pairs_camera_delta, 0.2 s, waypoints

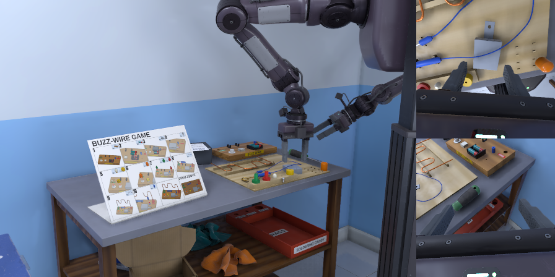R 440 -21 1690, -83 51 20, 9 -23 97, 110. L 295 66 1442, 0 97 23, 97 -6 25, 61. Base. Camera 459, 0 -97 -23

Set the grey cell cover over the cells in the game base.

R: position x=+0 y=+0 z=+0 | L: position x=+3 y=+7 z=-8 rotation rx=-0.1 ry=+0.5 rz=+0.1 | base forward=+0 left=+0 turn_left=+0.0
